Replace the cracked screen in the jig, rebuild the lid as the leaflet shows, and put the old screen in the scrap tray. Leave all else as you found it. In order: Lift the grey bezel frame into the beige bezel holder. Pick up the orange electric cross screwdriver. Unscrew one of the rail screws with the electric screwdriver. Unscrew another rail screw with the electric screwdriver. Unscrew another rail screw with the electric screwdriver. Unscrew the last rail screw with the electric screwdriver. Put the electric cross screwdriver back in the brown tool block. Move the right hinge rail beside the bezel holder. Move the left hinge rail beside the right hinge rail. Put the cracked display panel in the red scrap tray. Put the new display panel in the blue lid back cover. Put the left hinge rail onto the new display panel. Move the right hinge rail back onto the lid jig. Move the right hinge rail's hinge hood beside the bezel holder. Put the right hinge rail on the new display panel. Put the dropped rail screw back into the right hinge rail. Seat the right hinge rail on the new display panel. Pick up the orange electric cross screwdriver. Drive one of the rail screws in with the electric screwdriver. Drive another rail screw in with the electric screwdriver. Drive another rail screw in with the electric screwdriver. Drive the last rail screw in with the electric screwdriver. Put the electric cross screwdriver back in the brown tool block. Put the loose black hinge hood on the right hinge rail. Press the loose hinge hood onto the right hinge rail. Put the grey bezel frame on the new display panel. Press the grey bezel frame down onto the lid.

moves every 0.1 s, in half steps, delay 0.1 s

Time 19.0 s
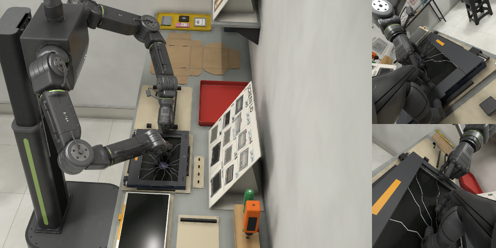C539 R480833601501600500530499595021t514516591i514562591m505537562r492534555l482533550e417771536 L481830636500600500504500600012t514478590i514444592m505463556r492465550l482466545e461761725

L500500498
Rt500497501 L502500498
hold
Ri498507504
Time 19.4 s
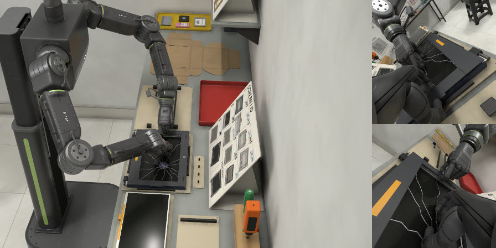C539 R480833601500600500530499595021t514516591i514562591m505537562r492534555l482533550e417771536 L481830636500600500504500600012t514478590i514444592m505463557r491465551l482466546e461761724

hold
Ri498508504
hold
R498508498
R497488494
R497466484
R496452458500494500500t500501500
R495448430500486500500t500502499i501498498
